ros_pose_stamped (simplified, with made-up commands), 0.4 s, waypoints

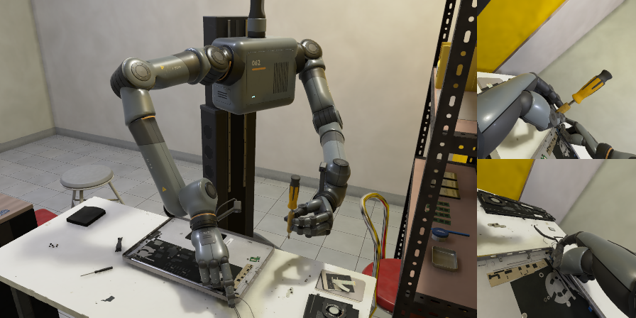R 543 -502 7, 28 -4 -96, 85 -46 26, 0, tips 35 77 95, 30 111 120, 6 40 65, -13 37 60. L 567 -310 122, -22 -98 -1, -98 22 0, 8, tips 17 -33 124, 25 -59 124, 6 -58 124, -14 -43 57. Camera 1070 -866 582, -73 57 -38, 61 79 1
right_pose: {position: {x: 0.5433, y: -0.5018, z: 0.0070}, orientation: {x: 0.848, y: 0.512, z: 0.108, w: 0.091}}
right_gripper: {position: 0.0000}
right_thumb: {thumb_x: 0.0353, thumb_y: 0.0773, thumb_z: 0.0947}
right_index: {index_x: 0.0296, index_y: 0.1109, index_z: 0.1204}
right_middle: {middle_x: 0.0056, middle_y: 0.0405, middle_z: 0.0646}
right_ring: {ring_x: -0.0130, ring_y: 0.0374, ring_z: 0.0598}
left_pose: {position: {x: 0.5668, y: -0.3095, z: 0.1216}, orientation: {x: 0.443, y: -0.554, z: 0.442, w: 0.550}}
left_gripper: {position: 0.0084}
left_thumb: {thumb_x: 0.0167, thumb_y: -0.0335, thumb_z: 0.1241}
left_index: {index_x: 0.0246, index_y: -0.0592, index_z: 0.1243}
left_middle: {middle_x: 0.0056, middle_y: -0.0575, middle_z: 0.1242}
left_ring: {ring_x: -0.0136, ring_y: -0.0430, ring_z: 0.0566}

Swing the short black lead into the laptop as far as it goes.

right_pose: {position: {x: 0.5293, y: -0.5073, z: 0.0002}, orientation: {x: 0.849, y: 0.512, z: 0.099, w: 0.080}}
right_thumb: {thumb_x: 0.0353, thumb_y: 0.0773, thumb_z: 0.0946}
right_index: {index_x: 0.0287, index_y: 0.1036, index_z: 0.1232}
right_middle: {middle_x: 0.0056, middle_y: 0.0406, middle_z: 0.0649}
right_ring: {ring_x: -0.0128, ring_y: 0.0374, ring_z: 0.0597}
left_pose: {position: {x: 0.5678, y: -0.3102, z: 0.1207}, orientation: {x: 0.444, y: -0.554, z: 0.441, w: 0.550}}
left_gripper: {position: 0.0000}
left_thumb: {thumb_x: 0.0173, thumb_y: -0.0497, thumb_z: 0.1190}
left_index: {index_x: 0.0237, index_y: -0.0524, index_z: 0.1220}
left_middle: {middle_x: 0.0056, middle_y: -0.0475, middle_z: 0.1194}
left_ring: {ring_x: -0.0134, ring_y: -0.0426, ring_z: 0.0566}
